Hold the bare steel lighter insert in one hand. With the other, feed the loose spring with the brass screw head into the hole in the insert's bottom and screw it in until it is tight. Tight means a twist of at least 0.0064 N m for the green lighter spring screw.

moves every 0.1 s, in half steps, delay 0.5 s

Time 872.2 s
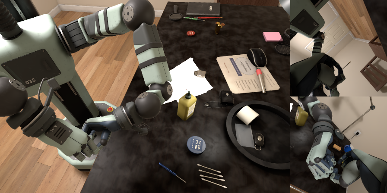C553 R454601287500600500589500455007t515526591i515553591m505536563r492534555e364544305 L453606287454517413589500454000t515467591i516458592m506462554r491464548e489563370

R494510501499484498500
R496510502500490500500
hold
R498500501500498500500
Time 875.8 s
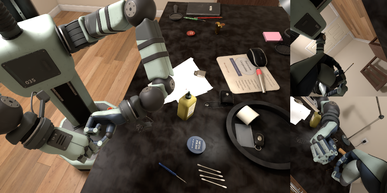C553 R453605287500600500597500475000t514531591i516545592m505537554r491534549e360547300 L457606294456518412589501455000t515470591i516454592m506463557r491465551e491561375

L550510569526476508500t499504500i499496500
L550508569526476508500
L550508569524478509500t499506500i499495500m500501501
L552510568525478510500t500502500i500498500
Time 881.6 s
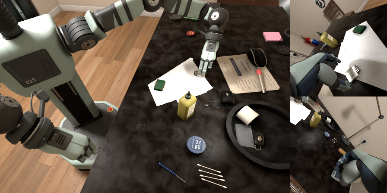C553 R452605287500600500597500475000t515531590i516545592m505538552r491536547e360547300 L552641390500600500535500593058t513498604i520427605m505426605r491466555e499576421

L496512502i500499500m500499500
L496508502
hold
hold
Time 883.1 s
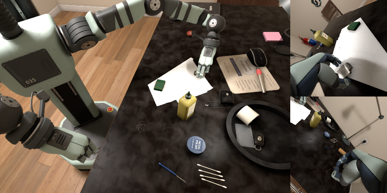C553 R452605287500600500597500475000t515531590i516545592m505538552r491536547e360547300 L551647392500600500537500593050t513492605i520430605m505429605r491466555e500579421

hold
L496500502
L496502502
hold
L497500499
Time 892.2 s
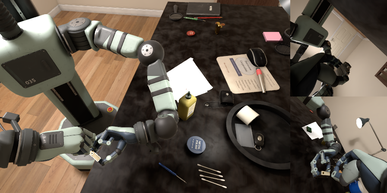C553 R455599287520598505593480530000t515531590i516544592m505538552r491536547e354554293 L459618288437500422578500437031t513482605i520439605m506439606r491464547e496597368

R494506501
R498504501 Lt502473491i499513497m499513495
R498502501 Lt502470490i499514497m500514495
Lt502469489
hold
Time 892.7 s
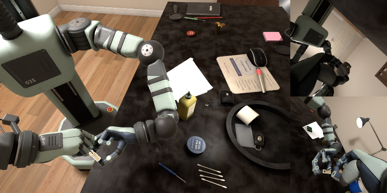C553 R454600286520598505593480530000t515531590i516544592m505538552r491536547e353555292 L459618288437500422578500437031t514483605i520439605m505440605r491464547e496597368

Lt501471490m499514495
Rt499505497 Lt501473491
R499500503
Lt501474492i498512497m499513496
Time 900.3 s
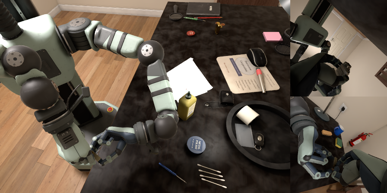C553 R453612287500600499552499415000t515530590i516547592m505538552r491536547e376545314 L459618288437500422578500437030t514482604i520439605m506439605r491464547e496597368

R500500500502430499500r500500503e445506444
R497500499500402500500m500500502
R498498501500392500500
R501498502500390500500
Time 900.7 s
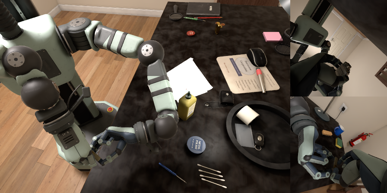C553 R453612287500600499553499415005t514526591i515552592m505536559r491534552e376545314 L459618288437500422578500437031t513482604i520439605m506439605r491464547e496597368

R504498503502390499500
R504500503502390499500t500503500i500496500
R501500502499392498500t500505500i501495500
R499498503499396498500i501495500
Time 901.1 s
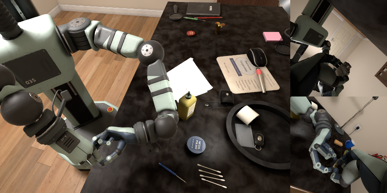C553 R454612287499600500594500465005t514527591i515552592m505536562r491534555e363547302 L459618288437500422578500437031t513482604i520439605m506439605r491464547e496597368

R498498505500408500500t500503500i501495500
R496500506500416500500t500503500i500495500
R495498504500448500500t500503500i500497500
Rt500501498i500498498
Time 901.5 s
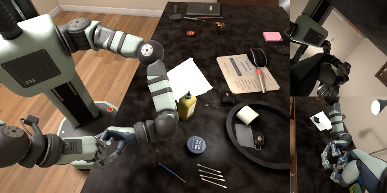C553 R455612287500600499589500546001t515529591i515549592m505536562r491534555e367555298 L459618288438500422578500438031t513482604i520439605m506439605r491464547e496597368

Rt501502498i501496497m500500498r500500498
Rm500500497
R496500502500504500500t501504498i501495498r500500497
R496500502500534500500t501505498m500500497
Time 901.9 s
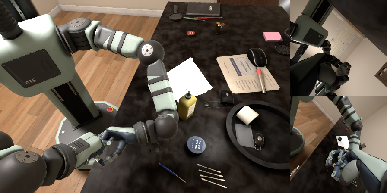C553 R456612287501600499548501588000t514532591i516545593m505536562r491534555e381565302 L459618288437500422578500437031t513482604i521439605m506439605r491464547e496597368

R496500500500568500500r500500498
R493498499500588500500t501506497i501494497m500500497r500500498
R494498501500602500500t501507496
R495500503500610500500t501508496i501493496m500500498r500501498
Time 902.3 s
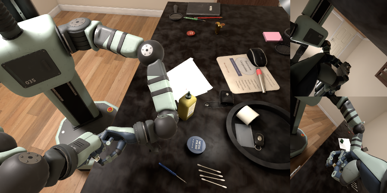C553 R455612287500600499548501587000t515531590i516544592m506536560r491534553e381565302 L459618288437500422578500437031t513482604i521439605m506439605r491464547e496597368

R495500503499610498500
R496500502499610498500t501509496m500500498r500501498 Lt504476493
R496500502500610500500
R496500502500612500500e551482551
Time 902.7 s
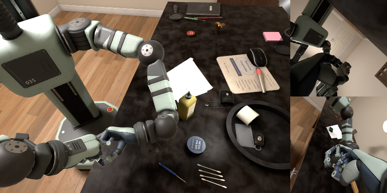C553 R455612287500600499590501543000t515532590i516544592m506537557r491534551e367554298 L459618288437500422578500437031t513482604i521439605m506439605r491464547e496597368

R495500503497612499500i502492495m500501498r500501498
R495500504497590499500t500505498i501495498m500500499r500500499 Lt500474492i498512497m499512496
R497500504497550499500t500501500i500499500m500500501r500500501
R498500501500514500500t500499500i500501500
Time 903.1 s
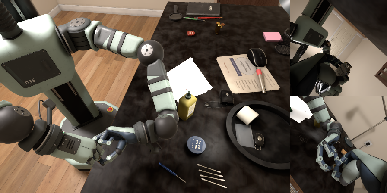C553 R454612287500600500593500462000t515532590i516544592m506537555r491535549e364546304 L459618288437500422578500437031t515483604i521439605m506439605r491464547e496597368

Rm500500501r500500501
R498500501500478500500t500498500i500502500
R499500503500434500500
R498500501500402500500t500495500i499505500
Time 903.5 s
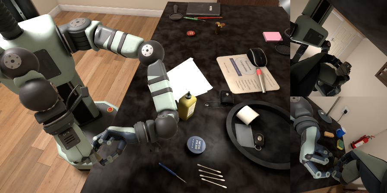C553 R454612287500600499553499415000t515532591i516544592m506537554r491535548e376545315 L460618289437500422578500437031t515483604i520439605m505440605r491464547e496597368

R497500499500392500500t501494499i499508499m500500503r500499503
R498500501500390500500t500496500i499508499m500500505r500499504e465534444
R501498502502390499500m500500505r500499505
R501498502502390499500t500503500i501496500m500500505r500499504
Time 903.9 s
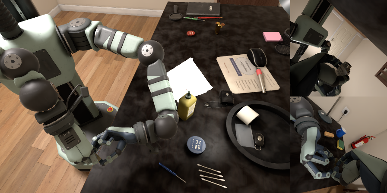C553 R454612287500600500570500429000t514530591i516546592m506537555r491535549e371544310 L459618288437500422578500437031t515483604i520439605m505440605r491464547e496597368

R501498502499392498500t500505500i501496500
R499498503499394498500i500496500
R497498504500398500500t500503500i500496500 Lt500474492
R496498506500412500500i500496500
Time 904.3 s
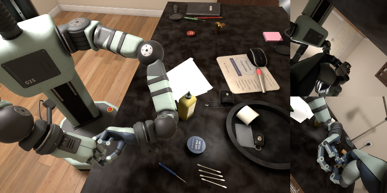C553 R455612287499600500600501504008t515525590i515554591m506537559r491534553e362550299 L459618288437500422578500437031t514483604i520439605m505440605r491464547e496597368

R495498504500446500500t500502500i501495500
R495498503500480500500t500503500i501495500
R493498503500498500500t500503500i500498500
R495500503501512502500t500500499
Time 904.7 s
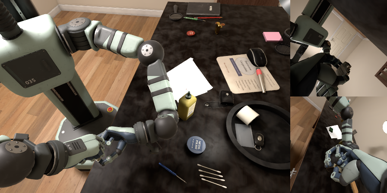C553 R455612287500600499567500574001t515530590i515550591m506536562r491533555e375560300 L459618288438500422578500438031t514483604i520439605m505440605r491464547e496597368

R496500500501542502500t500503498i500497498m500500499r500501499
R496500500500568500500m500500498r500501498
R494498501499584498500i501496498m500500497
R496498500499598498500t501504498r500500498
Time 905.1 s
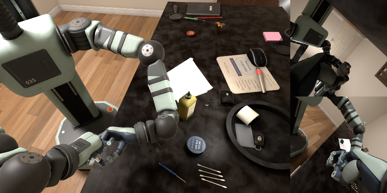C553 R455612287501600499546501589000t515531591i516546592m506536562r491533555e381565302 L459618288437500422578500437031t513482604i520439605m505439605r491464547e496597368

R496500500500606500500i501495498m500500497r500500498
R496500500500610500500t502505498i501495497r500500498
R496500502499610498500t502506498i501494497m500500497r500500498
R496500502499610498500
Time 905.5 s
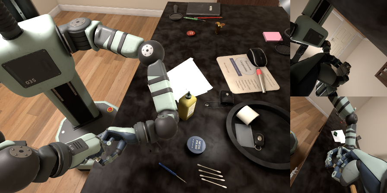C553 R455612287500600499581500559000t514531590i516545591m506537560r491534553e370556299 L459618288437500422578500437031t513482604i520439605m505439605r491464547e496597368

R496502502500608500500t501507497i501493496m500500498r500500498
R496502502498610501500t501508496i501492495m500500498r500501498
R496500502498592501500t501504498i501496498m500500499r500500499e576508557
R499500503500548500500t501500500i501500500m500500501r500500501
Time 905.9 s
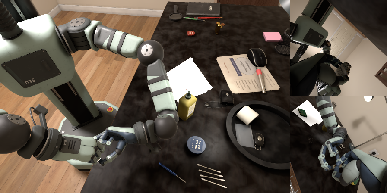C553 R454612287500600500598500481000t514531590i516545592m506537557r491534551e362547302 L459618288437500422578500437031t513482604i520439605m505439605r491464547e496597368

R498502501500514500500t500499500i500501500
R497502499500500500500t500499500
R498500501500476500500t500499500i499502500
R501500502500434500500t500498500i500502500
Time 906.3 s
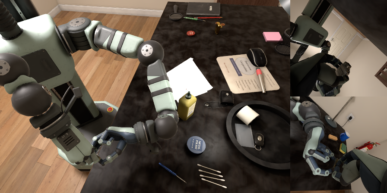C553 R454611287500600499557499418000t514532590i516545592m506537555r491535549e375544314 L459618288438500422578500438031t513483604i520439605m505439605r491464547e496597368

R500500500500402500500t501495500i500505500
R497500499500392500500t501494500
R499498503502390499500t501497500i500504500
R502498504502390499500t500500501
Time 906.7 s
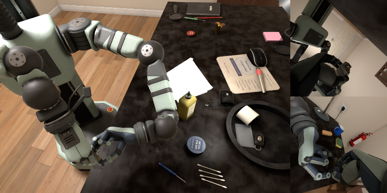C553 R454612287500600500558500418000t514530590i516546592m506537556r491535550e375544314 L459618288437500422578500437031t513483604i520439605m505439605r491464547e496597368

R501498502500390500500t500503500i500497500m499500506r500499505
R500498500499390498500t500505500i500495500
R499498503499394498500t500505500
R497500504500402500500i500495500m500500502
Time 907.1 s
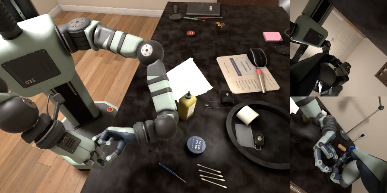C553 R454612287500600500599500483006t515525590i516551591m506537556r491535550e362547302 L459618288437500422578500437031t513482604i520439605m505439605r491464547e496597368

R495500504500414500500t500503500i500495500
R494498505500446500500t500503500
R495498503501482502500t500500499i500499499
Rt501503497i501497497m500500499r500500499
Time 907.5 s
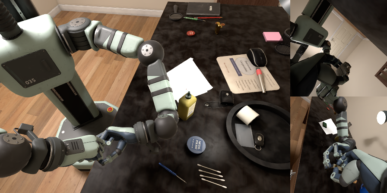C553 R455612287500600499579500561000t515529590i516547592m505536562r491534555e370556299 L459618288438500422578500438031t513482604i520439605m505439605r491464547e496597368

R495500503500508500500m500500498r500500498
R496500502500542500500t500504499i501495498m500500497
R496500500500574500500t500504499m500500497r500500498
R494498501500592500500t501505498m500500497r500500498e426452480 Lt502476493
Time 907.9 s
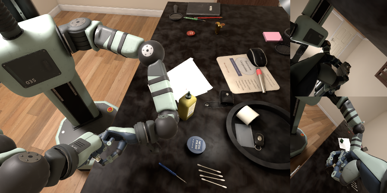C553 R455612287500600499547501588000t515531591i516545592m505536562r491534555e381566302 L459618288438500422578500438031t513482604i520439605m505439605r491464547e496597368

R494498501500604500500t501506498i501494497m500500497r500500498
R494500501500610500500t501507497i501493496r500500498
R496500502499612498500m500500497r500500498
R496500502497612499500t502508496i502492495r500500498
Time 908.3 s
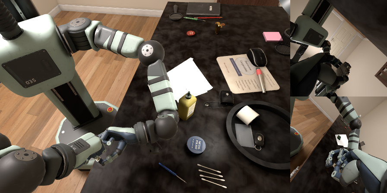C553 R455612287500600499570501571000t514531590i516544592m505536559r491534553e374558300 L459618288437500422578500437031t512482604i520439605m505439605r491464547e496597368

R495500503498610501500
R495500503500610500500m500501498r500501498 Lt503474492m499513495
R496500502499610498500
R497500504497580499500
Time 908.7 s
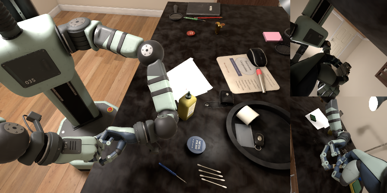C553 R455612287500600500600500498000t514531590i516544592m505536556r491534551e362550299 L459618288437500422578500437031t512483604i520439605m505439605r491464547e496597368

R497500504497536499500 Lt501473491m500513495
R496500500500510500500r500501499 Lt501472491i499513497
R496500500
Rt500508496 Lt501471490m499514495
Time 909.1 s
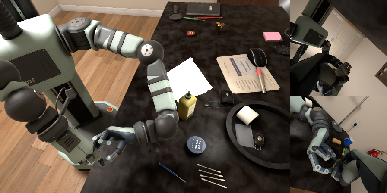C553 R454612287500600500566500425000t515531590i516544592m505537554r491534548e372545311 L459618288437500422578500437031t514483604i520439605m505440605r491464547e496597368

Rt500504498i501496498 Lt501472491
R499500503500502500500t500499500i500500501r500499501 Lm499513496
R498500501i500501500
R498500501500498500500t500499500
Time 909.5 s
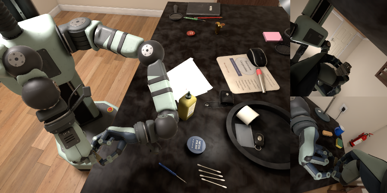C553 R454612287500600500553500415000t515531590i516544592m505537553r491535547e376545314 L459618288437500422578500437030t514483604i520439605m506440605r491464547e496597368

R498500501500468500500t501499500i500502500e477506471
R498500501500426500500t501498500
R496500497500400500500t500494500i499506500m500500501
R497498499500392500500i498508499m500499504r500499504 Lt501474492m500513495
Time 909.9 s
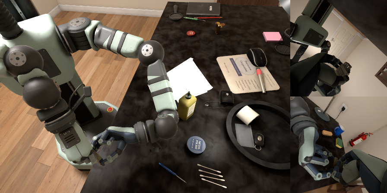C553 R454612287500600500552500414000t515530590i516544592m505537553r491535548e377545315 L459618288437500422578500437030t514483604i520439605m505440605r491464547e496597368

R501498502502390499500t499497500i498509499m500500505r500499505
R502498504501390497500i499504500m500500508r500500507
R501498502499390498500t499504500i500497500m500500506
R498498501500392500500t500505500
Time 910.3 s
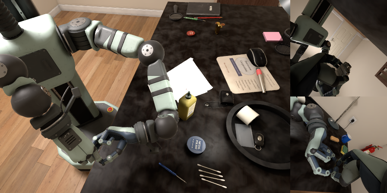C553 R454612287499600499585500448002t516528590i516547592m505537553r491535548e366546305 L459618288437500422578500437031t513483604i520439605m505439605r491464547e496597368

R499498503500392500500i501496500 Li498512497
R498500505500400500500i500496500 Lt502474492
R496500506500418500500i501496500
R495498504500456500500t500502500i501495500 Lt502473492
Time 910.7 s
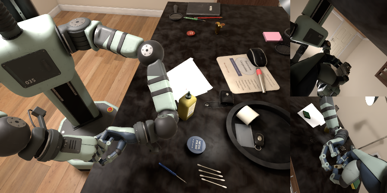C553 R455612287500600500596500528007t515525590i515554591m505537561r491534555e364552298 L459618288438500422578500438031t513483604i520439605m505439605r491464547e496597368

Rt500503500i501495500
Rt500499500i500499500
R494498501500516500500t500502498i500497497m500500499r500500499
R496500500500550500500t501505497i501494496m500500497r500500497
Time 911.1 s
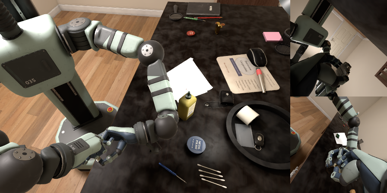C553 R456612287500600499552501585000t515530590i515548591m505537562r491534556e380564301 L459618288438500422578500438031t513483604i519439605m505439605r491464547e496597368

R496498500500576500500t501507496i501493495
R494498501500592500500m500500497
R494498501499602498500t501506497i501494497m500500497r500500498
R496498500499608498500t501507497r500500498
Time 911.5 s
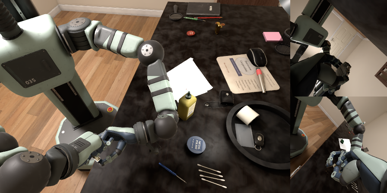C553 R455612287500600499551501586000t515530590i516547592m505537562r491534556e380564301 L459618288437500422578500437031t513483605i519439605m505439605r491464547e496597368

R496500502500608500500m500500497r500500498
R496500502500608500500i501493497r500500498
R496500502499610498500
R495500503499610498500m500500498r500501498
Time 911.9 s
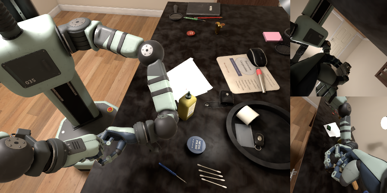C553 R455612287500600499593500536000t514531589i516545591m505537558r491534553e365552298 L459618288437500422578500437031t513482605i519439605m505439605r491464547e496597368

R496500502500608500500i501494497e578502563
R497500504500578500500t501503499i501497499m500500499r500500499
R497502504498536501500t500500499i500501500m500500501r500499501
R496500502t500499500
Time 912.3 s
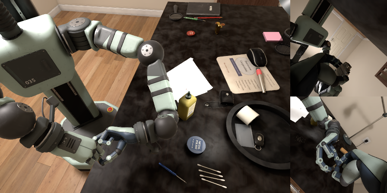C553 R454612287500600500589500455000t514531590i516545591m505537556r491534550e365545305 L459618288437500422578500437031t513483605i519439605m505439605r491464547e496597368

R496500502500498500500
R498500501500464500500t500498500i500501500e473504466
R500500500501420502500t500497500i499503500
R497500499503396501500t500495500i499505500
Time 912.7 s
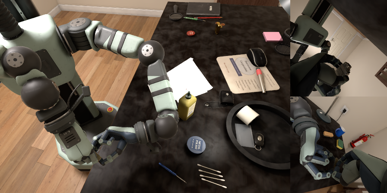C553 R454612287500600499552499415000t514531590i516545591m506537554r491535549e376545315 L460618288437500422578500437031t513483605i519439605m505440605r491464547e496597368

R497498499502392499500t500497500i499505500
R501498502499390498500t500499500
R501498502499390498500t501500501m500500505r500500504
R501498502500388500500t501503501i501496501m500500507r500500506
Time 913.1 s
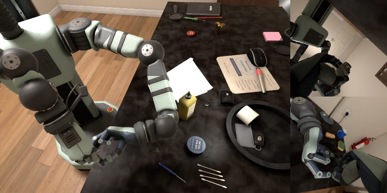C553 R455612287500600499574500433000t514529590i516547591m506537555r491534550e370545309 L459618288438500422578500438031t513483605i519439605m505440605r491464547e496597368

R500498500500390500500t501505501
R498500501502398499500i500495500r500500502
R495500504502408499500t500504500i500494499
R495498504500422500500t500503500
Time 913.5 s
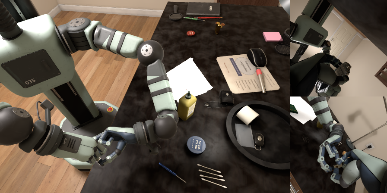C553 R455612287500600499600500509005t514527590i515552591m506537556r491534551e362550299 L459618288438500422578500438031t513483605i519439605m505440605r491464547e496597368

R495498504500452500500t500499499i500499499
Rt500502498i500497498m500500499r500500499
Ri501497498m500500498r500500498
R494500501500512500500t501503498i501496498m500500497r500500497
